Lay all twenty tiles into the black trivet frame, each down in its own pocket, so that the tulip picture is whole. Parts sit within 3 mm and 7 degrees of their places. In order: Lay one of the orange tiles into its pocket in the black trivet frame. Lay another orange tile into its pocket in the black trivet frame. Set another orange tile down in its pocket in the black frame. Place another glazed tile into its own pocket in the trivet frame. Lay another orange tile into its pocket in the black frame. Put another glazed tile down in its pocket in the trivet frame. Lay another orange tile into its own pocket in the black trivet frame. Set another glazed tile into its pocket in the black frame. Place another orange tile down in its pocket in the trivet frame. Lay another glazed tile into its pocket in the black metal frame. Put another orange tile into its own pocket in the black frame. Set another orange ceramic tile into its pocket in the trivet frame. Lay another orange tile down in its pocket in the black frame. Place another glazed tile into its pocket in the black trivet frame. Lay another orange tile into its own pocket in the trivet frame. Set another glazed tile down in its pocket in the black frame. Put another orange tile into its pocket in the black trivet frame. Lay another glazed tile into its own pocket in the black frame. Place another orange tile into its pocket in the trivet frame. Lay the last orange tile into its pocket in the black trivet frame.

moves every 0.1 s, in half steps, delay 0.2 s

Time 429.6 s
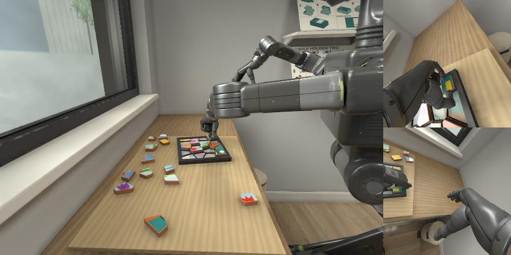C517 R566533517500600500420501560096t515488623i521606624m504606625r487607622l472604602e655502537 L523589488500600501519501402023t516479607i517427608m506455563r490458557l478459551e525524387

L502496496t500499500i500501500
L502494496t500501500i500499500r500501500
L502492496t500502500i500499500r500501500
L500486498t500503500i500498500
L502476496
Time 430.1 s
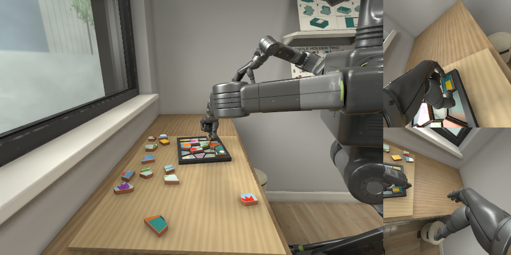C517 R566533516500600500420501560096t515488623i521606624m504606625r487607622l472604602e655502537 L523588488500600500519500402024t516480607i517426608m506455563r490458556l478459551e525523387

L503460480m500501505r500501502l500500503e489470483
L507448455m500502507r500501506l500501503
L508456421500502500500m500502508l501502506
L514474393m500500506
L515490377498502498500m500499504r500500502l500500503
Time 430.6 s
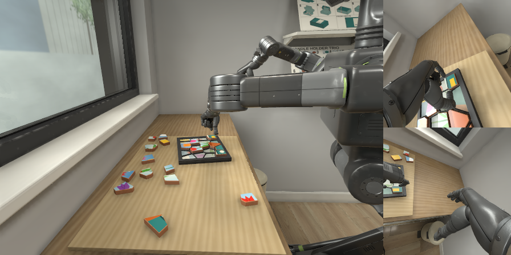C517 R566533517500600500420501560096t515488623i521606624m504606625r487607622l472604602e655503537 L524579480499600501519501402025t517482607i516425608m506457570r490460561l478460555e521517378

L517496374498502498500r500500502l500500502e484486387
L517500376r500500502l500500502e492488386
L517498374500504500500m500500501r500500502e500488382
L517500372r500500502
L515498373498504500500
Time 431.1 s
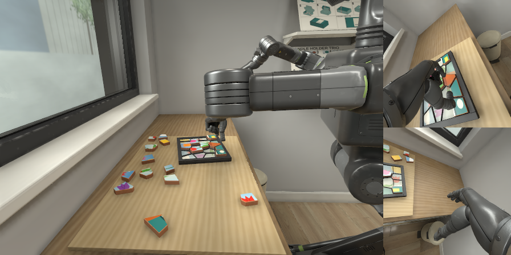C517 R566533516500600500420501560096t515488623i521606624m504606625r487607622l472604602e655503537 L528578449500600501517501401026t517482607i516425608m506456574r490460565l478461559e517514349

L517500374
L517500374498502498500
L517500376500504498500e552488380
L515500375e565488379
L515500375
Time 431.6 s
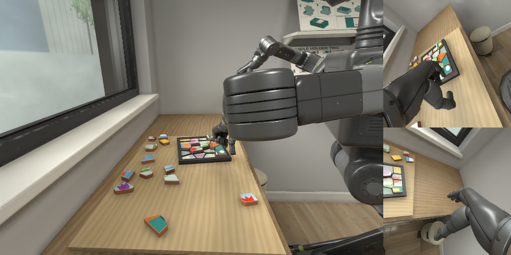C517 R566533516500600500420501560096t515488623i521606624m504606625r487607622l472604602e655503537 L531578417500600500515500401026t517482607i516425608m506456574r490460566l478460559e525513317

L515502375498502498500
L515508379498504498500
L514520385
L513530401
L510534421498502500500
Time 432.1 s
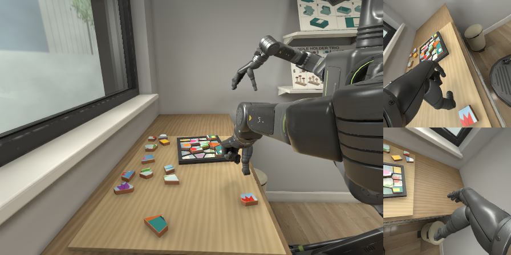C517 R566533516500600500420500560096t515488623i521606624m504606625r487607622l472604602e655503537 L535580386500600500512500401026t517482607i516425608m506456574r490460566l478460559e549513287

L506530445
L501524464
L501512482
L500504494
hold
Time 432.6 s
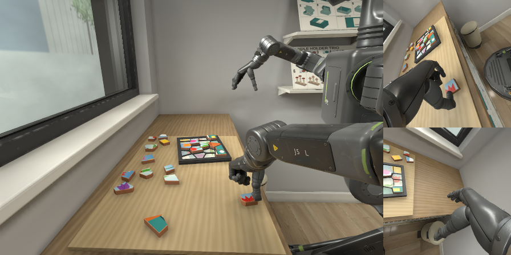C517 R566532516500600500420500560096t515488623i521606624m504606625r487607622l472604602e655503537 L537586373500600500512500401026t517482607i516425608m506456574r490460566l478460559e563514279

hold
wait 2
L496500502
hold
L496500502
hold
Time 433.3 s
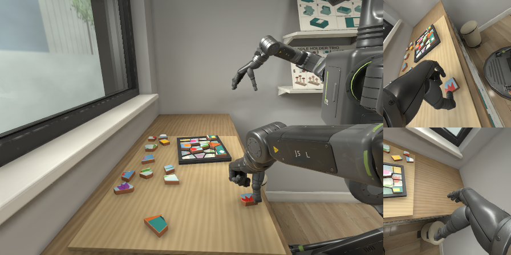C517 R566532516500600500420500560096t515488623i521606624m504606625r487607622l472604602e655503537 L537587373500600499512500401026t517482607i516425608m506456574r490460566l478460559e562514280

hold
hold
L500512502500502500500
L498524502502502500500
L498528502
L500520500
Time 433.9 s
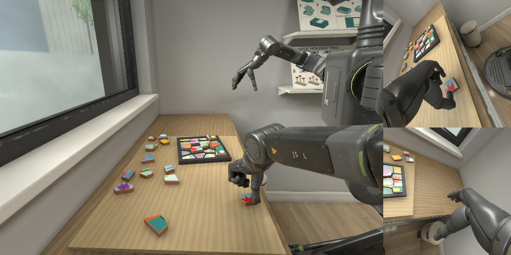C517 R567532516500600500420500560096t515488623i521606624m504606625r487607622l472604602e655503537 L536589373500600500511500401026t517482607i516425608m506456574r490460566l478460559e561515280

L500510500
hold
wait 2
Lt500495500i500505500
hold
Li500505500
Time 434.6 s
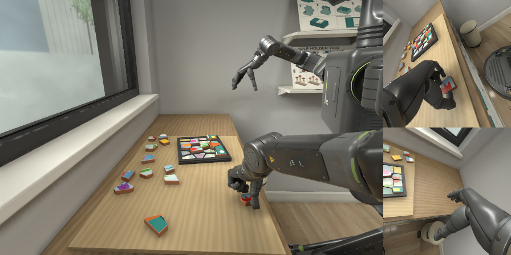C517 R566532516500600500420500560096t515488623i521606624m504606625r487607622l472604602e655503537 L536592373500600500511500401026t517482607i516425608m506456574r490460566l478460559e560515281

Li501505500
Li501505500
Lt500503499i500501499
Lt500500499i500503498m500500499r500500499l500500499
Lt500497499i500503498m500500497r500500497l501500497
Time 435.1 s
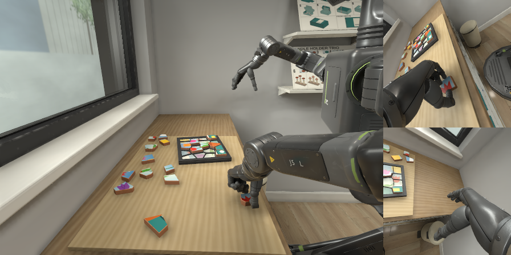C517 R566532516500600500420500560096t515488623i521606624m504606625r487607622l472604602e655503537 L536592373500600500511500401019t516478607i517432609m506456574r490460566l478460559e560515281

L500492500t500495499i501505498
L500480500m500500497r500500497
L498460504i501506498m500500497r500500497l501500498
L495438512500496500500m500500497l500500498
L487430539500486500500m500500497r500500497l500500498
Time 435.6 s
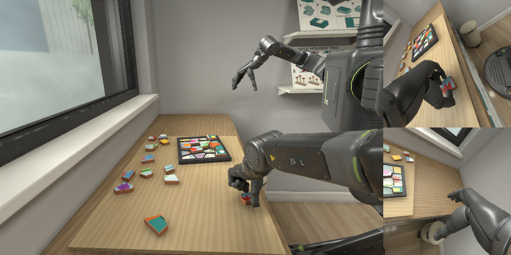C517 R566532516500600500420500560096t515488623i521606624m504606625r487607622l472604602e655503537 L536589373500600500511500401018t517478607i517432608m506456571r490460562l479460556e561515280

L475436576500472498500m500500497l500500498
L467456605498462498500m500500497r500499497l500499498e387484576
L460480619498458500500e373486599
L459494627500454502500m500500497r500499498l500499498e374496621
L461500627502452500500e389508634
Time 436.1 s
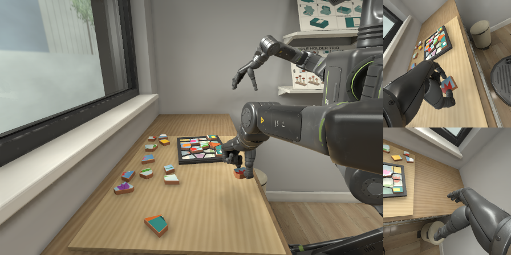C517 R567532516500600500420500560096t515488623i521606624m504606625r487607622l472604602e655502537 L531575390501600499531499405018t517477607i517432608m506456566r490459558l479460553e542512294

L463498625502452500500e406510645
L463498627502452500500m500499499r500499499l500499499e423514654
L463498625502454502500e443514654
L461500625500452502500e457512659
L461500621500452500500r499499499e475510656
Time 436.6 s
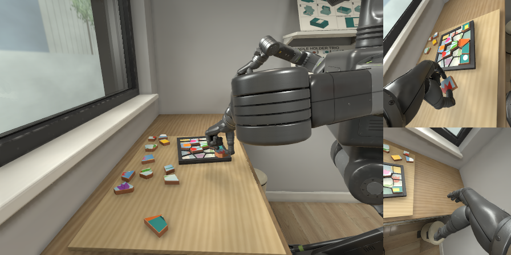C517 R566532516500600500420500560096t515488623i521606624m504606625r487607622l472604602e655502537 L521575422501600500566499425019t517477607i517432608m506456563r490458557l478459551e520514331

L463500623500454500500e491512655
L463500621500454500500e507510654
L463500621500454500500e521512653
L462504619502454502500e535512648
L464510615502456502500e548524643
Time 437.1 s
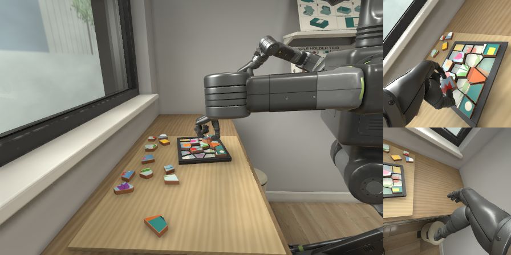C517 R566533517500600500420500560096t515488623i521606624m504606625r487607622l472604602e655502537 L512575455501600499590499457019t517477607i517432608m506455563r490457556l478458551e519516370

L467518603500460500500e562540632
L470530588500466500500
L477536566500472500500
L483530543500480502500
L490520525502488502500
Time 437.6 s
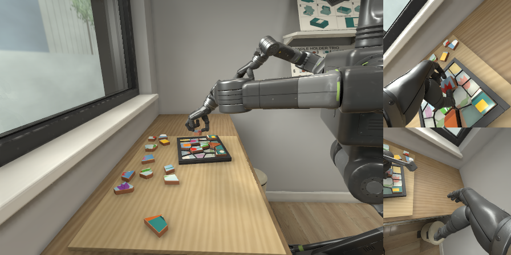C517 R566533517500600500420501560096t515488623i521606624m504606625r487607622l472604602e655502537 L504580482501600499599499490019t517477607i517432608m506455563r490457556l478458551e534524402

L493512511
hold
hold
hold
hold
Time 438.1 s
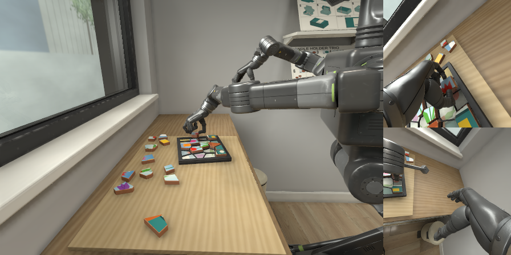C517 R566533516500600500420500560096t515488623i521606624m504606625r487607622l472604602e654502537 L502584488500600500600500498019t517477607i517432608m506455563r490457556l478458551e540525408

L502496496
L504496494
hold
hold
hold
L500502496500496500500
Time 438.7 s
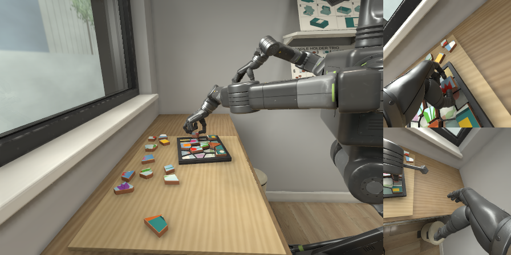C517 R566533516500600500420501560096t515488623i521606624m504606625r487607622l472604602e655502537 L502584487500600500600500498019t517477607i517432608m506455563r490457556l478458551e539525408

L498508496500494500500
L500514496
L500516496500498500500
L502516498
L502512498
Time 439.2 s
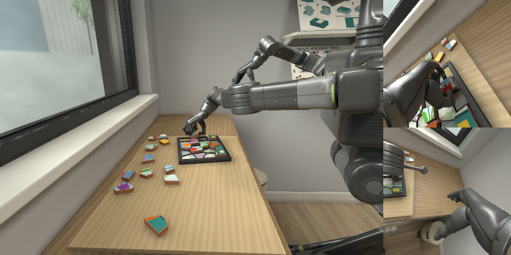C517 R566533517500600500420501560096t515488623i521606624m504606625r487607622l472604602e655502537 L502587487500600500600500501019t517477607i517432608m506455563r490457556l478458551e540527409

hold
hold
hold
Lt499498499i500503499
Lt499500500i500501500
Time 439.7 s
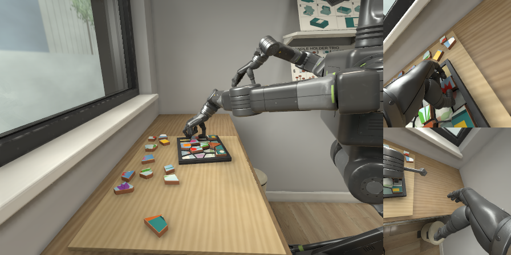C517 R566533517500600500420501560096t515488623i521606624m504606625r487607622l472604602e655502537 L502589487500600500600500501019t517477607i517432608m506455563r490457556l478458551e541528409

L502494498t500501500i500499500
L502492498t500502500i500498500
L502482496t500503500i500497500
L499472492t499507500i499492499m500501505r500502503l500501501
L488458477500502500500i499492499m500501506r500502506l501502505
L477450458500506500500i499494500m500500506r500501504l500502504
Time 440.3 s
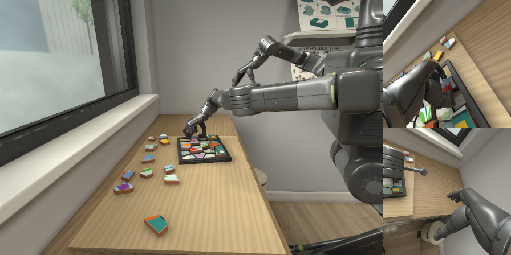C517 R566533517500600500420501560096t515488623i521606624m504606625r487607622l472604602e654502537 L502587487500600500600500501023t517480607i517429608m506455563r490457556l478458551e540527408

L456458423500510500500t500501500m500500506r500499505l501501506e434478415
L445478398500516500500m500500505r500500505e426482389
L435492382500516500500l501501504e433490374
L435498382500518498500m500500502r500501503l500500502e449496375
L436496386500516500500l500500501e463496378
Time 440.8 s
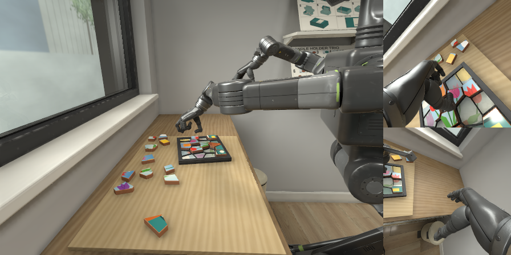C517 R566533516500600500420501560096t515488623i521606624m504606625r487607622l472604602e654502537 L492578470500600500600500492031t516485607i516422608m506456573r490459564l479460558e524522385

L438498384500516500500e473496382
L435498382500516500500e482496383
L435498382500518500500e490496386
L436498384500518500500e498496394
L436498384500516500500e505496403
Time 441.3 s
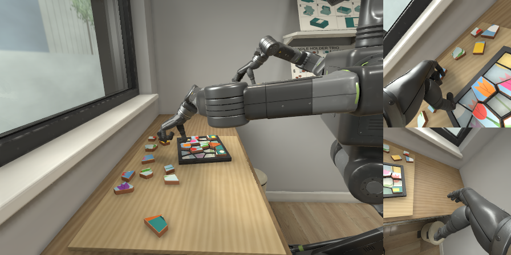C517 R566533517500600500420501560096t515488623i521606624m504606625r487607622l472604602e655503537 L475578441500600500597500478031t516485607i516422608m506456574r490460566l478461559e517521355

L436496384502516500500e511496407
L438500384500516500500e514498417
L435506382500516500500e517500427
L436514386500516500500
L447524404500514500500
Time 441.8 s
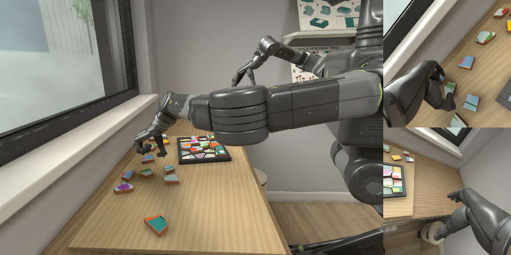C517 R566533516500600500420501560096t515488623i521606624m504606625r487607622l472604602e655503537 L458578412500600500593500463031t516485607i516422608m506456574r490460566l478461559e520520332

L458530423500512500500
L470528446
L481522463500504500500
L493510482
L497502492
